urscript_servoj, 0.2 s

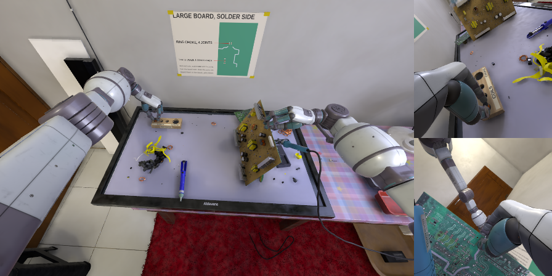R joints 60 48 -30 77 144 -79 -99, 697 -261 806, 8 80 -59, -6 60 80, 0, tips 22 52 152, 30 69 153, 8 69 153. L joints 99 17 -62 13 99 -82 -102, 905 293 651, -5 4 -100, -1 100 4, 2, tips 21 -40 153, 25 -69 156, 8 -55 85. Torso joints 373. Base. Head 0 52. Camera 231 0 1316, 62 0 -78, 0 -100 0
servoj([1.0457, 0.8316, -0.5317, 1.3436, 2.5217, -1.3803, -1.7298]) # right
rq_move(255) # right
set_thumb([0.022, 0.052, 0.152]) # right
set_index([0.030, 0.069, 0.153]) # right
set_middle([0.008, 0.069, 0.153]) # right
servoj([1.7349, 0.2987, -1.0763, 0.2187, 1.7330, -1.4316, -1.7811]) # left
rq_move(251) # left
set_thumb([0.021, -0.040, 0.153]) # left
set_index([0.025, -0.069, 0.156]) # left
set_middle([0.008, -0.055, 0.085]) # left
set_torso([0.373])
set_base([0.000, 0.000, 0.0000])
set_head([-0.0012, 0.9019])

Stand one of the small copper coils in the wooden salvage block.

servoj([1.0430, 0.8310, -0.5283, 1.3443, 2.5274, -1.3809, -1.7318]) # right
set_thumb([0.024, 0.074, 0.143]) # right
set_index([0.029, 0.052, 0.146]) # right
set_middle([0.007, 0.056, 0.144]) # right
servoj([1.7227, 0.3060, -1.0117, 0.2417, 1.6734, -1.4375, -1.7697]) # left
rq_move(255) # left
set_thumb([0.022, -0.044, 0.152]) # left
set_index([0.025, -0.065, 0.154]) # left
